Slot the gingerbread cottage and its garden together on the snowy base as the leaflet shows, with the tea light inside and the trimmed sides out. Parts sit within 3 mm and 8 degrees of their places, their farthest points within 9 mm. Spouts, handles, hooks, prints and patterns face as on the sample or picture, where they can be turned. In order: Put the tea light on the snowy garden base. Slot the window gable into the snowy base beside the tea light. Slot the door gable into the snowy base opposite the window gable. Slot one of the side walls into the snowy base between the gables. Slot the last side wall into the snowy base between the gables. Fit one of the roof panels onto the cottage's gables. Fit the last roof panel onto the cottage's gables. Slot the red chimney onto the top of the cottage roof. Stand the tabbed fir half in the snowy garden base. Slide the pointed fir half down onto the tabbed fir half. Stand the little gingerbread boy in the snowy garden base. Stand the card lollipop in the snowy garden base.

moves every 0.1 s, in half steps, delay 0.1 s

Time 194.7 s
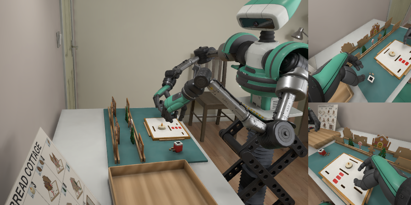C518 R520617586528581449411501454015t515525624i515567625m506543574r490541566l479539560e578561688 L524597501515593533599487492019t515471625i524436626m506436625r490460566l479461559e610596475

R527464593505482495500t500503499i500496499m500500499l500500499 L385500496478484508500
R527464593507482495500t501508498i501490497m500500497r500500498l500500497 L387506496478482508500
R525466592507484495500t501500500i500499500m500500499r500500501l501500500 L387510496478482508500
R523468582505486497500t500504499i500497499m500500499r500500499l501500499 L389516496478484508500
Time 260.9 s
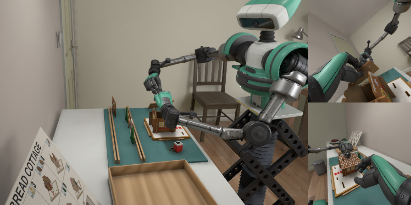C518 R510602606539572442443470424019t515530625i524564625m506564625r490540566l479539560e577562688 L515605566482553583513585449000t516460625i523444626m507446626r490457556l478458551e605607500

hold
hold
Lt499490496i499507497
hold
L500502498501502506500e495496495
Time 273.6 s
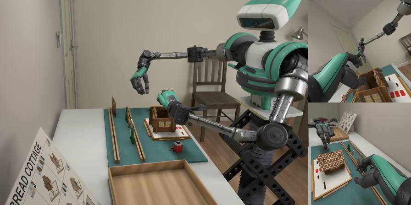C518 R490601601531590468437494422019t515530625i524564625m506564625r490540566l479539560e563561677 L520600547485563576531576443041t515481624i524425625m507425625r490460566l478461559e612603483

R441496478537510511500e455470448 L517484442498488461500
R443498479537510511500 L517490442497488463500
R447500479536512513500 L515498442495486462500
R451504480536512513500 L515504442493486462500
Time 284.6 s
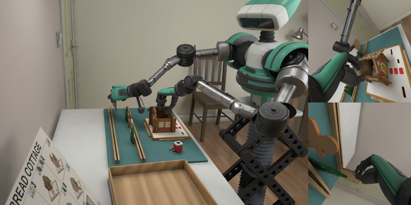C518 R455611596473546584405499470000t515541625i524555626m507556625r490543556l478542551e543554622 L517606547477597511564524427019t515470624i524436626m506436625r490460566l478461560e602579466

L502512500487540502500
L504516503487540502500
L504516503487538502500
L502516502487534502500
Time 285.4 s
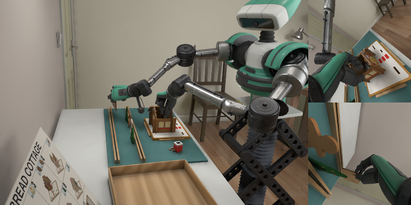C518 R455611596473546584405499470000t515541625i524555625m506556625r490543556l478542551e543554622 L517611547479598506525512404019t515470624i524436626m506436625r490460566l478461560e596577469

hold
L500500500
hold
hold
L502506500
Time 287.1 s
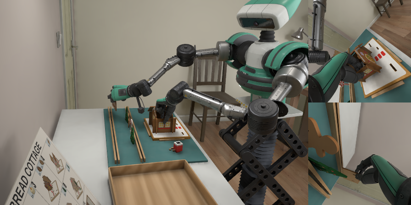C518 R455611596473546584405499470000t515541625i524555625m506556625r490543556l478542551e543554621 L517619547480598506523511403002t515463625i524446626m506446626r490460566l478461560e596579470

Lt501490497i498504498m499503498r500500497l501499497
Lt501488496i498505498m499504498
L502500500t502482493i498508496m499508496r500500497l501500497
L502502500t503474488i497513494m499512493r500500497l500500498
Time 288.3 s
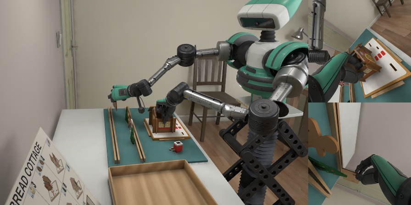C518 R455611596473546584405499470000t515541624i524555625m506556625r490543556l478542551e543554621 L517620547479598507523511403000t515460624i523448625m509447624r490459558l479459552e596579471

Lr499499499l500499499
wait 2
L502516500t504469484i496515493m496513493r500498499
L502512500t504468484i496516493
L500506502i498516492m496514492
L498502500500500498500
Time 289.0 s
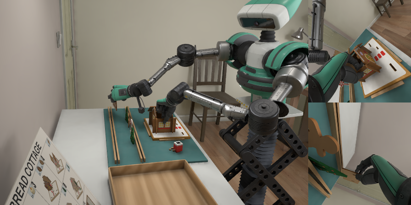C518 R455611596473546584405499470000t515541624i524555625m506556625r490543556l478542551e543554621 L517620547479598506523511403000t514460624i520448625m508447624r490457556l478458551e596579470

hold
L502506502501498496500
L502510502
L502514502500500498500
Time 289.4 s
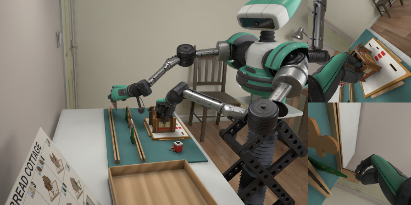C518 R455611596473546584405499470000t515541624i524555625m506556625r490543556l478542551e543554622 L517619547480598507523511403000t515460624i524448625m507447624r490457556l478458551e596579471

L502518502
L500524502
L500526502
L500528502
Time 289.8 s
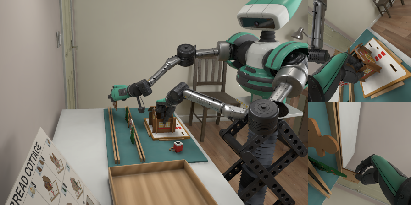C518 R455610596473546584405499470000t515541624i524555625m506556625r490543556l478542551e543554621 L517620547480598507524512404000t515460624i524448625m507447624r490457556l478458551e596579471

hold
hold
L502522502
L502518502
L502512502500500498500
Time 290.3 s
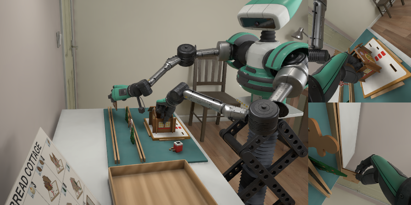C518 R455611596473546584405499470000t515541624i524555625m506556625r490543556l478542551e543554621 L517620547480598507524512404000t515460624i524448625m507447624r490457556l478458551e596579471

L504506501500500500500
L504504501
L506502503500500500500
hold
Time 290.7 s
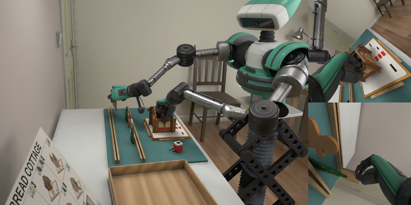C518 R455611596473546584405499470000t515541624i524555625m506556625r490543556l478542551e543554622 L517619547480598507524512404000t515460624i524448625m507447624r490457556l478458551e597579470

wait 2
L502502500t502483493i498508497m499508496
L502500500t500501500i500501500m500501500
Li500499500m500499500
L502500500t500501500i500499500m500498500
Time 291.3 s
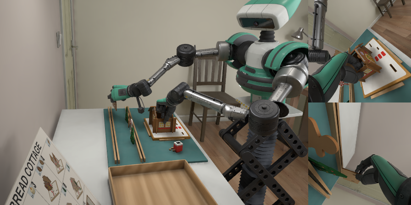C518 R455611596473546584405499470000t515541624i524555625m506556625r490543556l478542551e543554622 L518619547480598507524512404000t515461624i524447625m508447625r490457556l478458551e597579470

Lt500501499i500498499m500498499
Lt500502500i500497500m500497500
Lt500505500i500494500m500495500r500502504l500502503
Lt500504501m499496501r500501503
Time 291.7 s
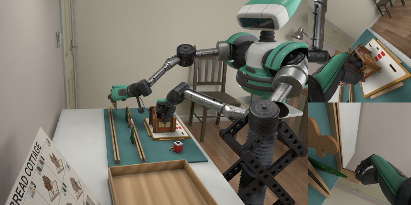C518 R455611596473546584405499470000t515541624i524555625m506556625r490543556l478542551e543554621 L518619547480598507524512404004t515464624i524445625m508444624r490457556l478458551e597579470

Lr500502507l501502506
Lm499499500r500500504l500500504
Lr500500504l500500502
R500494500t501510497i499495499m500494497 L500496500m500499500r500500502l500500502
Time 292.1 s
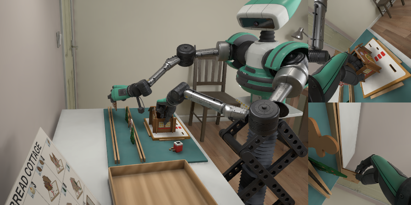C518 R455611596473546584405499470000t515541624i524555625m506556625r490543556l478542551e543554621 L518619547480598507524512404013t514468624i524440625m507440625r490459562l479460556e597579470

R500482500 L502490500r500500502
R502460500 L504476499
R502438500 L507462493502496498500r500501501l500500501
R509420498498496502500 L511448486507492493500t500505500i499494500m500494500r500501501
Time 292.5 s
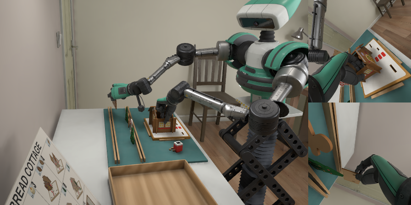C518 R455607596473546584405499470000t515540625i524555626m507555625r490543556l478542551e543552623 L518617547480598507524512404013t515468625i524440625m506439625r490459564l478460558e597579470

R518410493495492503500e498442542 L515440476512488490500t500511500i499488500m500489500
R533412488491486506500e501438557 L517438465517484485500t500513500i500486500m500487500r500500501
R547422481487480512500 L519440457522478482500l501501501e532478463
R558434475483474513500 L518446451522476480500
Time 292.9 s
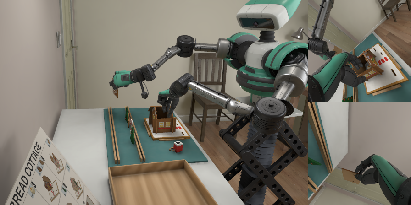C518 R457593595469548582406497466000t515540625i524555626m507555625r490543556l478542551e543542631 L520608544484598512530516406028t514475625i523432625m507431625r490460565l478460559e600576465

R565442472481470515500 L518452449523476478500
R569450471480468517500 L518464449521476476500
R569458471480468517500 L518474449521476476500
R567466470480470517500 L518484449519476475500
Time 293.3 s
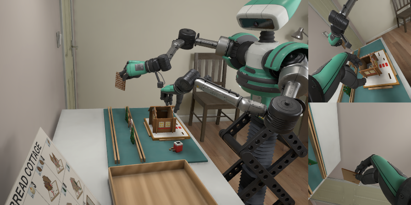C518 R470579588447553566417481448000t515540625i524555626m507555625r490543556l478542551e546535646 L525596533496596527551525418041t514481625i524425625m507425625r490460566l479461560e608572458

R567474472479470514500e521492551 L518494449518476473500
R567480470479468514500 L518504449518476473500
R567486472479468514500 L518512449518478473500
R567496472479468514500 L518522451516478471500
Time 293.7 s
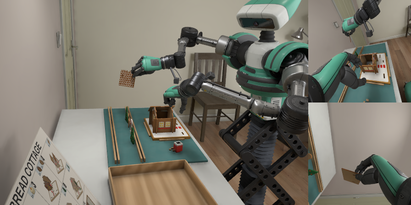C518 R482573581428554545433464435000t515540625i524555626m507555625r490543556l478542551e550533657 L529594524507592540568525431041t514481625i524425625m507425625r490460566l479461560e616570454

R565502472479468514500 L518532451514480468500
R563508472479468514500 L517536452514480470500
R563516472479468514500e515522529 L516536458511484476500
R565522472479468514500 L512530468508486481500
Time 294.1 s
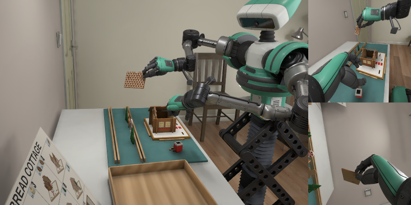C518 R494572575417551522450450429000t515540625i524555626m507555625r490543556l478542551e554538666 L533599515517585550580518443041t514481625i524425625m507425625r490460566l479461560e623569452

R562528473479468514500 L509522477505492487500
R562534473477468512500 L503512486504496493500
R560542473477468512500 L501506496501498496500
R563548472477468512500e504544503
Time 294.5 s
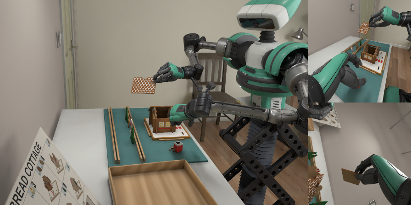C518 R508578568410543493474434429000t515541625i524555626m507555625r490543556l478542551e556544670 L535604509522580556587510451041t514481625i524425625m507425625r490460566l479461560e626569451

R561556471479468512500e499544494
R561560471479468512500e496546487
R560568473479468512500e501562486
R556566476479470512500t502510497i499495498m499495498e503564486
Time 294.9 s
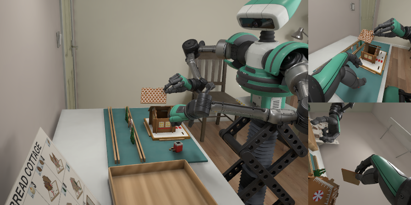C518 R520588561411533467495423436000t515541625i524555626m507555625r490543556l478542551e556554670 L535605509522580556587510452041t514481625i524425625m507425625r490460566l479461560e626569451

R546562483484474509500
R533546488488480508500
R520532494493488505500
R509516498496494501500e504518499
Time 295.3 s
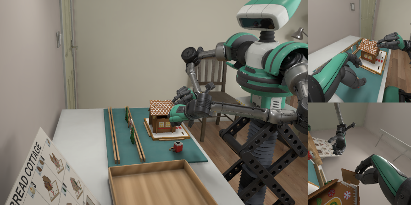C518 R529599557417523450510417445000t515541625i524555625m506556625r490543556l478542551e557564667 L535605509522580556587509452041t514481625i524425625m507425625r490460566l479461560e626569451

R502506500
hold
hold
hold
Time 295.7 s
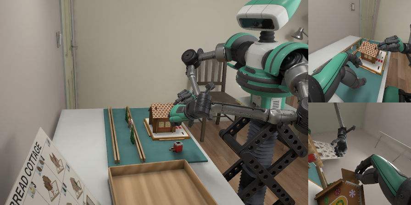C518 R531602556419521446513415448000t515541625i524555625m506556625r490543556l478542551e557567666 L535605509522580556587510452041t514481625i524425625m507425625r490460566l479461560e626569451

R500502502498496502500
R501504504495492503500
R501504504493488503500
R501502504493490503500
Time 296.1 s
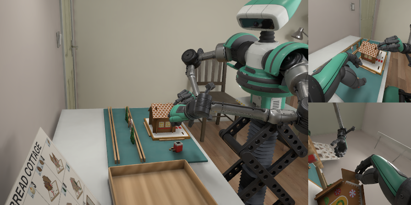C518 R531603556420519443515415450000t515541625i524555625m506556625r490543556l478542551e557566667 L535605509522580556587510452041t514481625i524425625m507425625r490460566l479461560e626569451

R500502502496494501500
hold
hold
hold
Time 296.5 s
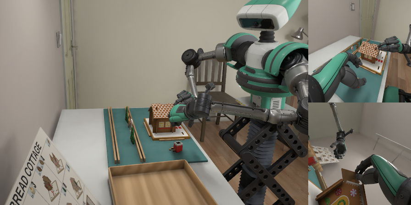C518 R531603557423517439518414453000t515541625i524555625m506556625r490543556l478542551e557566667 L535605509522580556587510452041t514481625i524425625m507425625r490460566l479461560e626569451

R499502504501502496500
R499506506501504494500
R498508508502506492500
R498510508504506493500
R498508508
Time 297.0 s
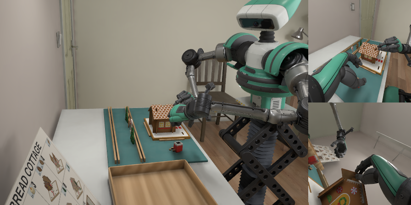C518 R531604558422520441514413452000t515541625i524555625m506556625r490543556l478542551e558567667 L535605509522580556587510452041t514481625i524425625m507425625r490460566l479461560e626569451

R499508506500502498500e509506508
R499506504e511510508
R499504504e511510508
Re505506505
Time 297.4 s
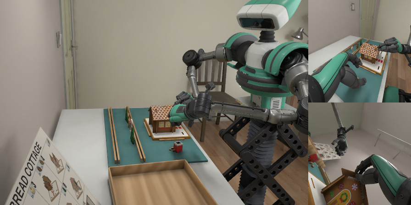C518 R531606559421522443511413451000t515541625i524555625m506556625r490543556l478542551e559568669 L535604509522580556587510452041t514481625i524425625m507425625r490460566l479461560e626569451

hold
hold
hold
Rt502516494i498492496m500492496l500500501 L496498509500498502500t501493500i500504500m500505500
